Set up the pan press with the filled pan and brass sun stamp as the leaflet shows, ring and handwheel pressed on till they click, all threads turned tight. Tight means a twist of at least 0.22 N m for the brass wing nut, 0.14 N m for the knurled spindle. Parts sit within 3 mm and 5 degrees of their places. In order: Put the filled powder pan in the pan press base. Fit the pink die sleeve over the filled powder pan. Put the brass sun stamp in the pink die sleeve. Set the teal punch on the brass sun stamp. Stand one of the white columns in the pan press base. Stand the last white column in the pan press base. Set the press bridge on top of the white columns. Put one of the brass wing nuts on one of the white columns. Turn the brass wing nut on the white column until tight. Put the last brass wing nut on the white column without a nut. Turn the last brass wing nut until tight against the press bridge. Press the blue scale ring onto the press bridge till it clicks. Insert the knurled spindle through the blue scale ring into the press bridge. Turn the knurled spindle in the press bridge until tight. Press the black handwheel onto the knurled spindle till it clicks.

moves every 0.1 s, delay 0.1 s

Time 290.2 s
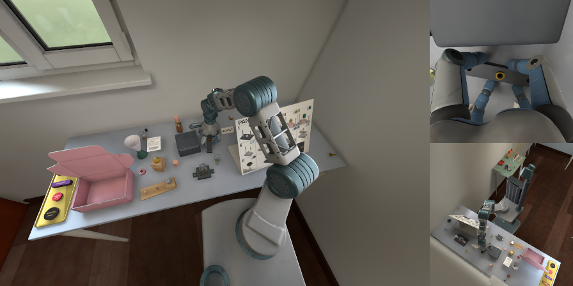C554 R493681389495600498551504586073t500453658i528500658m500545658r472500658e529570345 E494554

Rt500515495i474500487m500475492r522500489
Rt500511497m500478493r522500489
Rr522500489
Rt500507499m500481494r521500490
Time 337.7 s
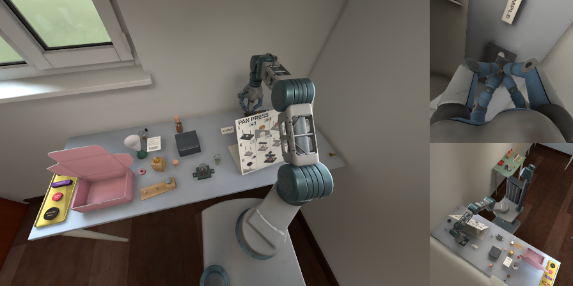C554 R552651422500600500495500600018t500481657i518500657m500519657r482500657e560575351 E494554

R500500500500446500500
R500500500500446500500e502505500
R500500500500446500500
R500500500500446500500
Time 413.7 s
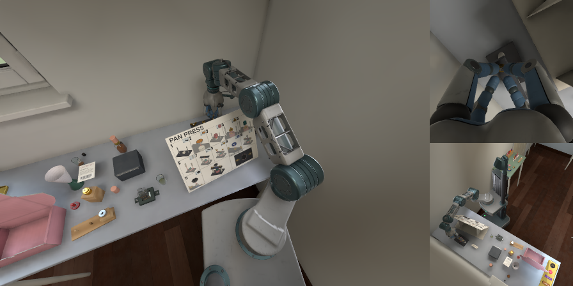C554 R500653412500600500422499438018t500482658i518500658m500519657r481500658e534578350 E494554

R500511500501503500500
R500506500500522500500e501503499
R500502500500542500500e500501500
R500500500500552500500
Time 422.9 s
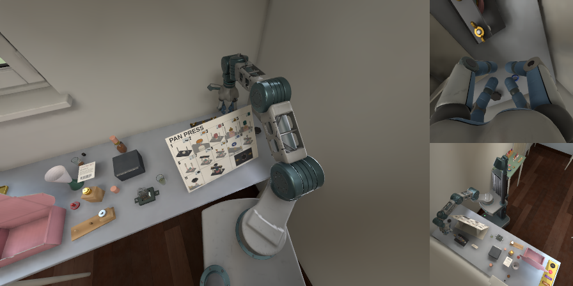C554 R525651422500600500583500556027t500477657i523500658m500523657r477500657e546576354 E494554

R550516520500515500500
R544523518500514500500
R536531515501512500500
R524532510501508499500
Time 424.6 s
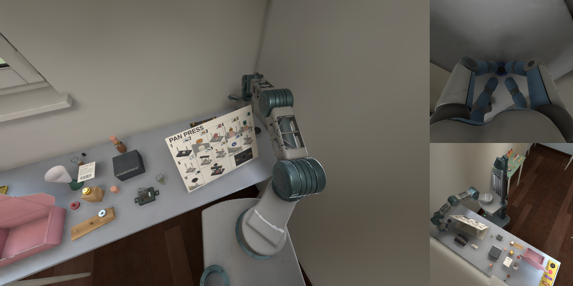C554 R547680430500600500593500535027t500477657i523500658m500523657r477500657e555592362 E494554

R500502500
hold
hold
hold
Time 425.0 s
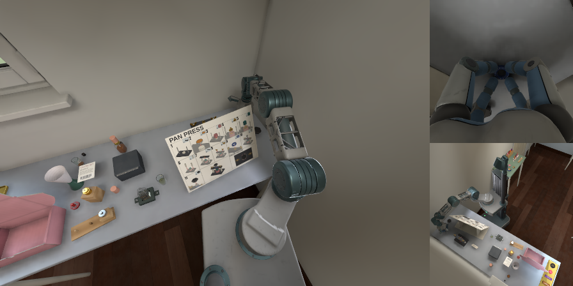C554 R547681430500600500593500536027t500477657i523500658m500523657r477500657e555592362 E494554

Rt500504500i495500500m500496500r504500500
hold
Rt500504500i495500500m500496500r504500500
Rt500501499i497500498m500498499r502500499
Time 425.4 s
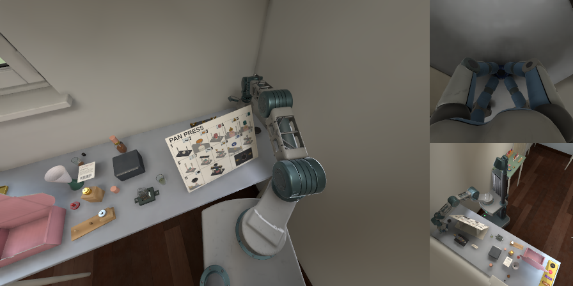C554 R547681430500600500593500535022t500480657i520500658m500521658r479500658e555592362 E494554

Rt500503498i493500496m500494497r507500497
Rt500503498i492500496m500493496r508500496
Rt500504499i493500497m500494497
Rt500503499i495500498m500495498r505500498
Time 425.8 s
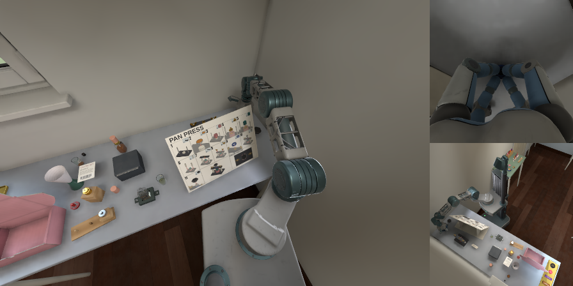C554 R547681430500600500593500535012t500484655i515500655m500516655r484500655e555592362 E494554

Rt500503499i494500497m500495498r506500497
Ri492500496m500494497r507500496
Rt500503498m500493496r508500496
hold
R500496500m500493497
R499487500500501500500t500503499
R494475498500503500500
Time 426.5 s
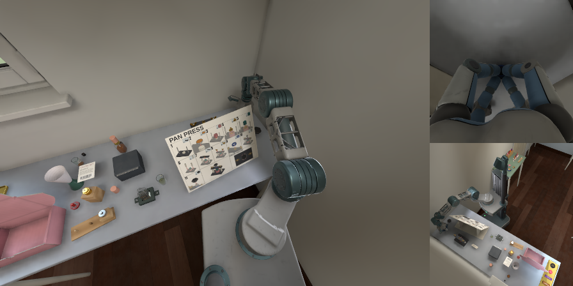C554 R547679430500600500594500535012t500484655i515500655m500515655r484500655e555590362 E494554

R485464494500505500500
R475459490500507500500
R468458487500509500500
R463461485499511500500
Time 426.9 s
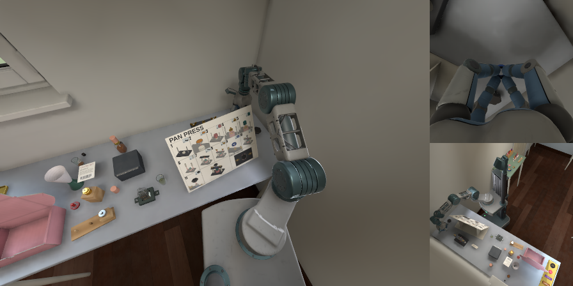C554 R537663426500600501597500526012t500484655i515500655m500515655r484500655e551580357 E494554

R459465484499511500500e483484487
R456469483499511500500
R456472482500511500500
R454476481500511500500
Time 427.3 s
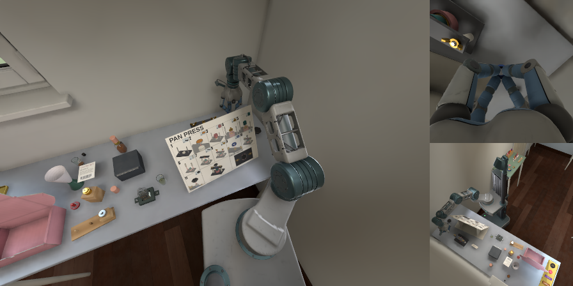C554 R519649419500600500600500509012t500484655i515500655m500515655r484500655e543573352 E494554

R451480481500511500500
R450485480499511500500
R449491480499511500500
R452501481500510500500e476503495
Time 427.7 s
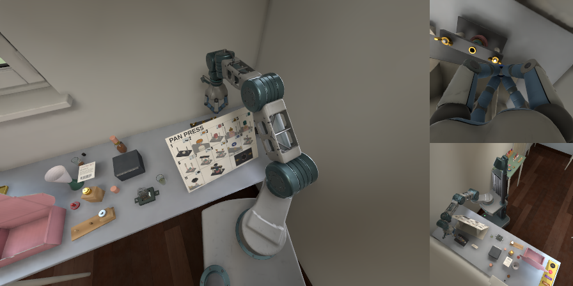C554 R498642412500600500600500493012t500484655i515500655m500515655r484500655e532569348 E494554

R459514483500509500500e480508496
R472521488500506501500e485508501
R486522495500503501500
R496516499
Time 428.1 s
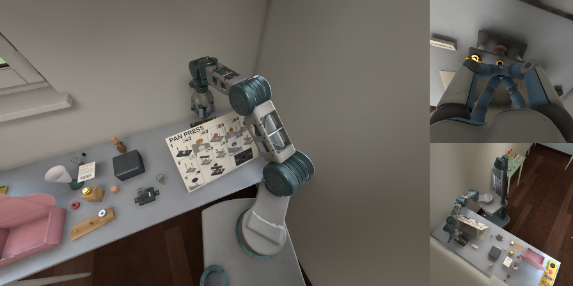C554 R486650407500600500599500484012t500484655i515500655m500515655r484500655e526572348 E494554

R501508500
hold
hold
hold
R501504500
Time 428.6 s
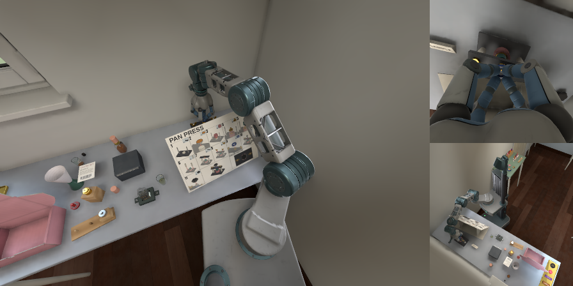C554 R485652407500600500599500484012t500484655i515500655m500515655r484500655e526573348 E494554

R501508500499500499500
R500509500
R499508501500500500500
R500508500
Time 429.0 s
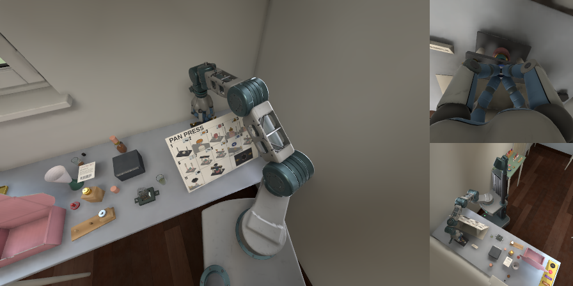C554 R486655407500600500599500484012t500484655i515500655m500515655r484500655e525574349 E494554

R501508500
R500509500
R500510499
R501514499
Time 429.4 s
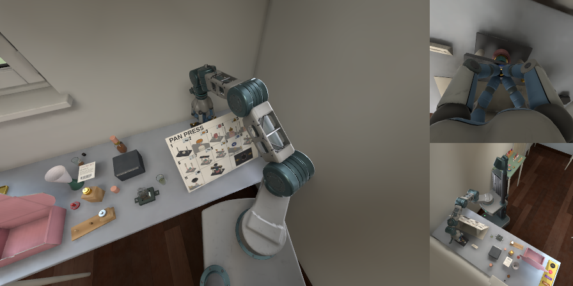C554 R485657407500600500599500484012t500484655i515500655m500515655r484500655e525575350 E494554

R501517500
R500517500
hold
hold
R500511500t500502499i494500497m500495498r506500498
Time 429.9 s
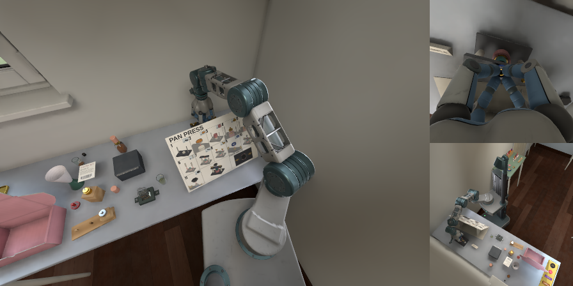C554 R485657408499600501599501484012t500484655i515500655m500515655r484500655e525575350 E494554

R500506500i495500498m500497498r504500498
R500503500t500501500i496500499m500497499r503500499
R500500500m500498499
R500498500t500500501i497500499r502500499
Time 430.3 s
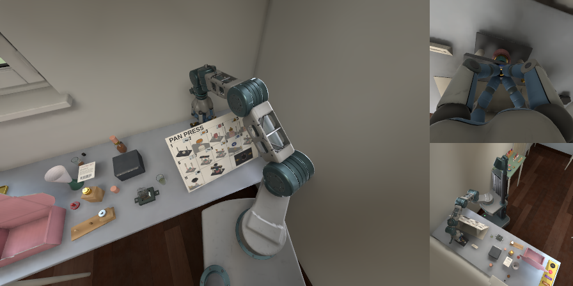C554 R486657407500600500599500484012t500484655i515500655m500515655r484500655e525574349 E494554

R500497500m500499499
Rt500498501i499500500m500501501r500500501
hold
Rt500500499m500500501r501500500
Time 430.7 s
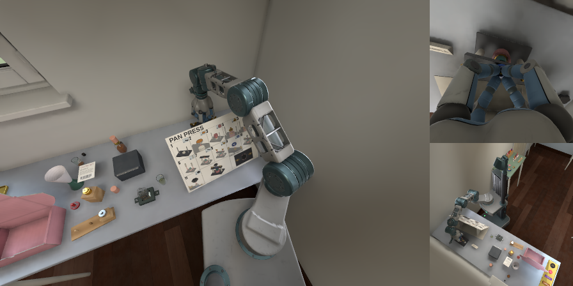C554 R486656407500600500599500484014t500483656i514500655m500516656r485500656e525574349 E494554

Rt500502501i500500502m500500502r501500502
Ri499500502m500499502
Rm500498502r502500502
Rt500504501i496500501m500496501r504500501
Rt500505500i495500500m500495500r505500500
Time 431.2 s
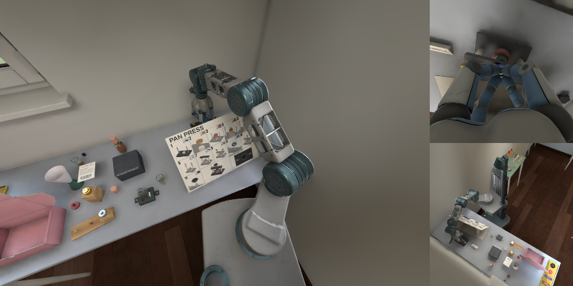C554 R486656407500600500599500484010t500485658i513500658m500514658r486500658e525574349 E494554

Rt500505500i495500500m500499500r506500500
R500501500t500494500i508500500m500506499r493500500
Rt500488499i514500499m500512499r487500499
Rm500510499
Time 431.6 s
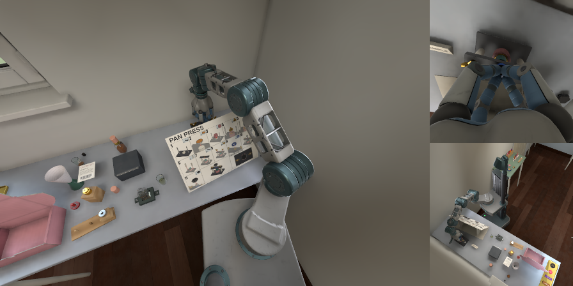C554 R486656407500600500599500484017t500482658i517500658m500518658r484500658e525574349 E494554

Rt500493500r491500500
Rr496500500
Ri501500500r499500500
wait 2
R499491499t500496500i504500500m500504500r496500500
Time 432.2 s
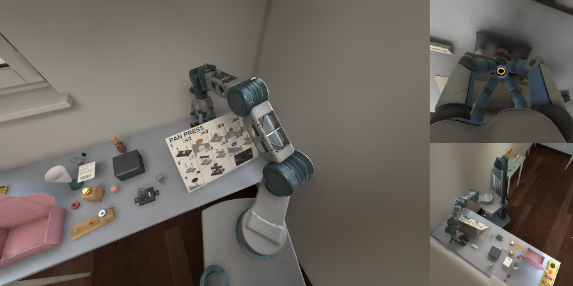C554 R486656407500600500599500484030t500475658i525500657m500524657r475500658e525574349 E494554

R495482498500498500500
R481477492500493500500
R465478486500488500500
R454482482500485500500e475501494
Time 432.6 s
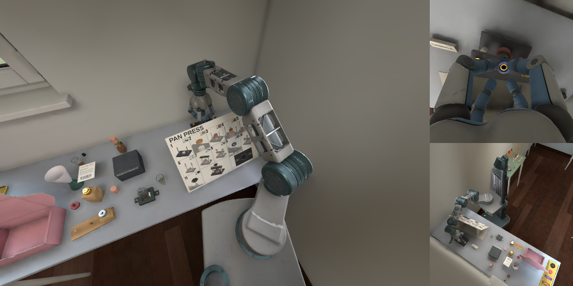C554 R480649405500600500600500490038t500472658i528500657m500528657r472500658e521571347 E494554

R451485480500483500500e471504495
R450487478500482500500e468504495
R450488477500482500500e468504494
R451490474500481500500
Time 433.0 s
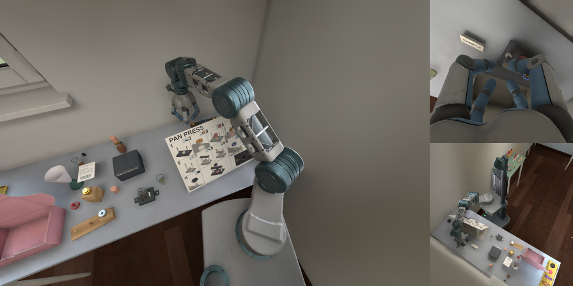C554 R460642396500600500599500515038t500471658i529500657m500528657r471500658e509573345 E494554

R454493470500481500500
R458496463500481500500
R463500457500481500500
R468503454500482500500
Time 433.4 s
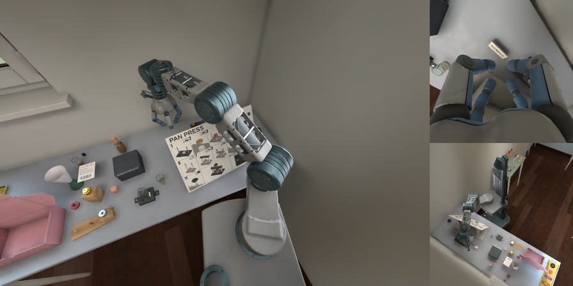C554 R441640383501600500591500542038t500471658i529500657m500528657r471500658e498573339 E494554

R470505453499482500500
R471506452499482500500e486503482
R472506451500482501500e485504481
R472506451500482501500
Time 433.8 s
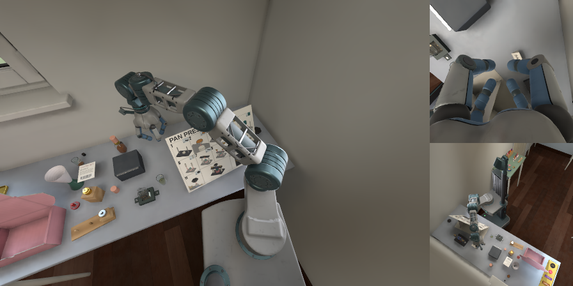C554 R427642363501600500577500564038t500471658i529500657m500528657r471500658e491573331 E494554

R472506452500482500500
R471507452500482500500
R471506451499482500500
R472505451499482500500
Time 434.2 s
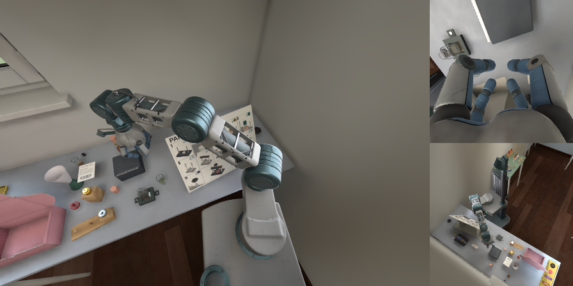C554 R413645340501600500554500584038t500471658i529500657m500528657r471500658e483574322 E494554

R472506452500483500500
R471507452500483501500e476511479
R471506452500482501500
R472506452500482500500
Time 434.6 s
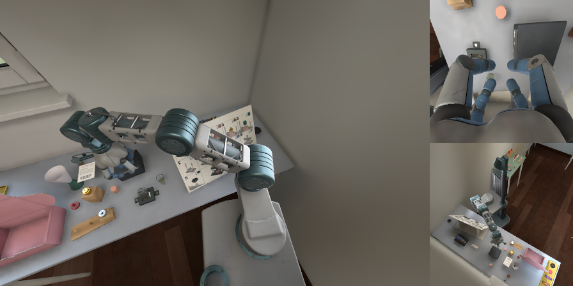C554 R403647323500600500534500594038t500471658i529500657m500528657r471500658e472578313 E494554

R471506452500482500500
R471506452500482501500
R473508453499482501500
R474512456500484500500
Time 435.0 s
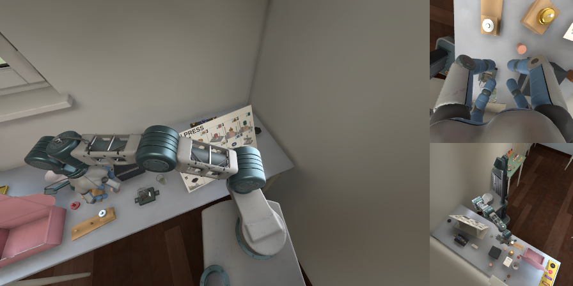C554 R390650302500600500508500600038t500471658i529500657m500528657r471500658e461582303 E494554

R477518462500486500500
R485520475500491501500
R494518489500496501500e496514494
R499510498e499510499
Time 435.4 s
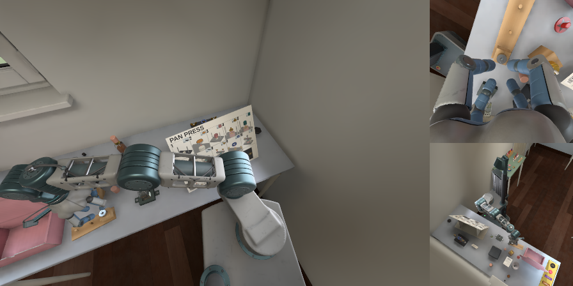C554 R382657289501600500491500600038t500471658i529500657m500528657r471500658e453588296 E494554

Re499502500
R500500499
hold
hold
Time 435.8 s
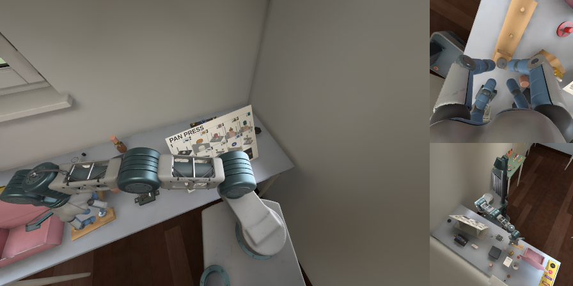C554 R382659288500600500491500600038t500471658i529500657m500528657r471500658e453589296 E494554

R500508501
R500517500500499500500
R500524500
R500526500
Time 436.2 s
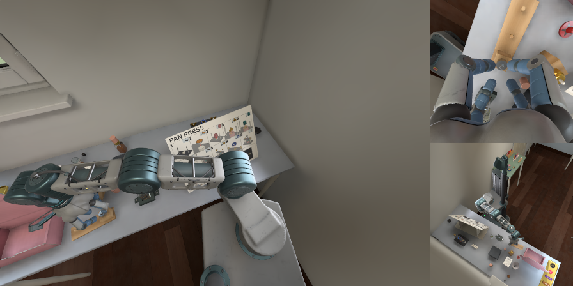C554 R382664288500600500490500599038t500471658i529500657m500528657r471500658e453591296 E494554

R500521500
R500514500
R500507500
hold
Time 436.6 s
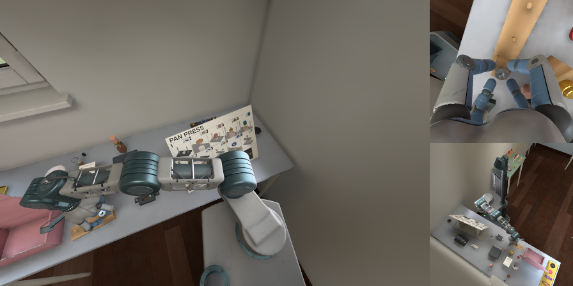C554 R381672288500600500490500599038t500471658i529500657m500528657r471500658e452594296 E494554

hold
hold
Rt500505500i495500500m500495500r506500500
hold
Rt500506500i495500500m500495500r506500500
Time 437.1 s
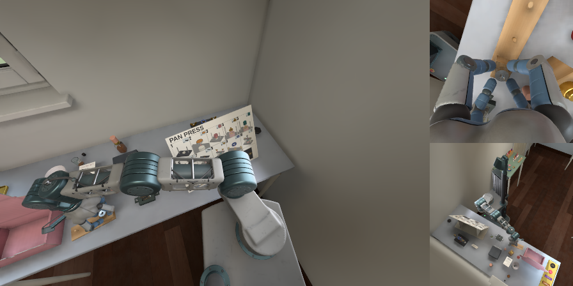C554 R381672288500600500490500599031t500475658i525500657m500525657r475500658e452594296 E494554

Rt500506500i495500500m500495500r506500500
Rt500506500i495500500m500495500r506500500
Rt500503500i495500500m500498500r503500500
Rt500503498i495500498m500495498r506500497
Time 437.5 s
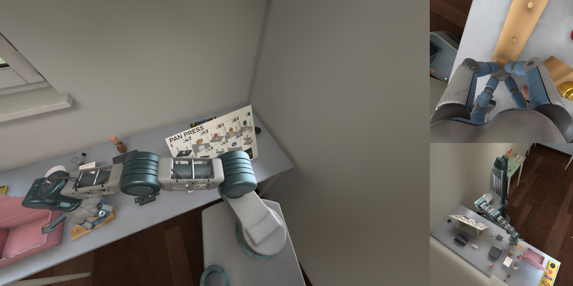C554 R381672288500600500490500599024t500479659i522500658m500523658r479500659e452594296 E494554

Rt500508495i489500494m500488494r512500493
Rt500512493i482500490m500481490r519500489
hold
Rr518500491
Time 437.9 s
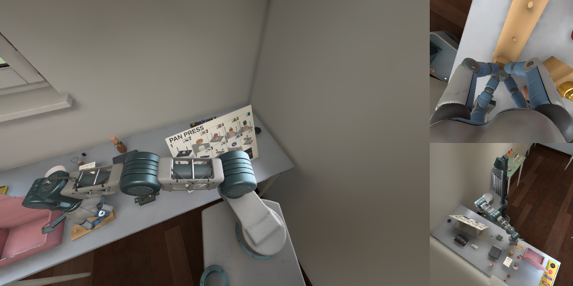C554 R381672288500600500490500599021t500481657i521500657m500521657r481500657e452594296 E494554

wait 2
R500490501
R501480501
R503467504500499500500e506488503
R507461511500496500500
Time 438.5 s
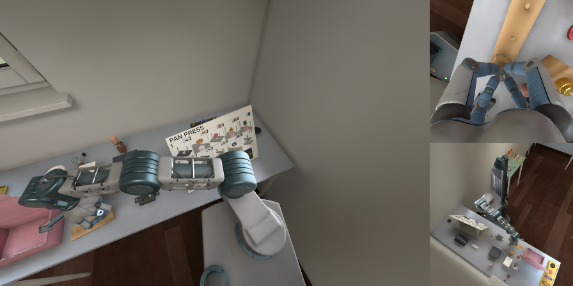C554 R382664289500600500489500599021t500481657i521500657m500521657r481500657e453591296 E494554

R515467526500491500500
R523478539500485500500
R528487547500483499500
R529490548500482499500e528489526
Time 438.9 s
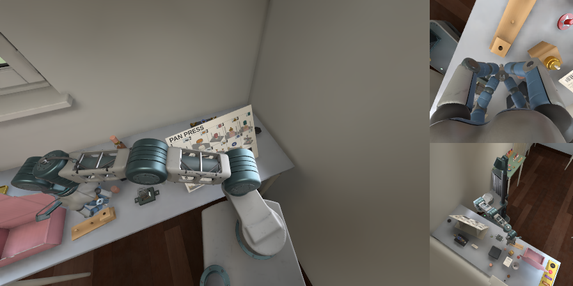C554 R389654301500600500474500597021t500481657i521500657m500521657r481500657e463583305 E494554

R528491547500482500500e528492526
R528490547500482500500e527491524
R529490547500483500500e526491523
R529492547500483499500
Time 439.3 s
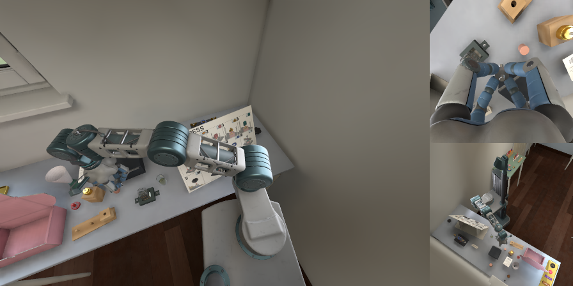C554 R401651321499600500450500587021t500481657i521500657m500521657r481500657e474580315 E494554

R528490548500482499500
R528490548500482499500
R528491547500482500500
R528491547500483500500
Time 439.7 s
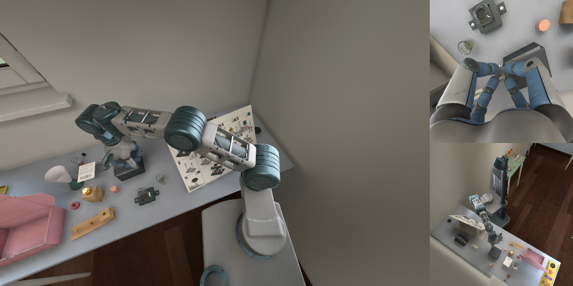C554 R413647341500600500429500571021t500481657i521500657m500521657r481500657e485576324 E494554

R529490548500483500500e519500521
R528490548500482499500t500510496i482501491m500481490r517501491e516500520
R528491547500482500500e517499520
R528491547500482500500
